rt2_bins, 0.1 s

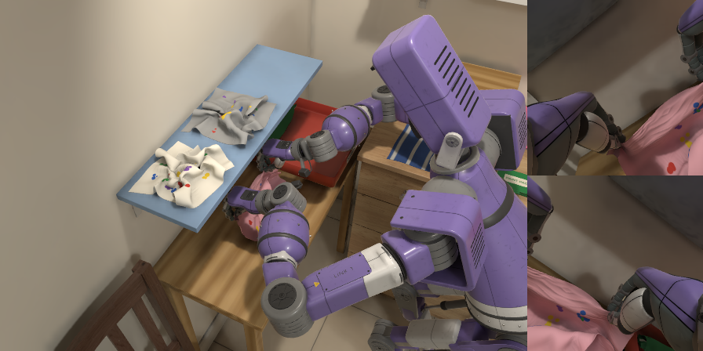R 596 -1 113, 35 3 -94, 93 7 35, 0, tips 16 45 122, 22 57 125, 4 54 124, -12 52 122. L 582 177 111, 34 3 -94, -94 -8 -35, 0, tips 12 -44 124, 23 -46 124, 4 -55 127, -13 -47 121. Base. Camera 37 833 1168, 38 -56 -73, -85 -53 -4

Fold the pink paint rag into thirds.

0 121 127 137 128 122 128 255 128 128 128 128 127 128 128 128 128 128 128 128 121 127 137 128 122 128 255 128 128 128 128 128 128 128 128 128 128 128 128 128 128 128
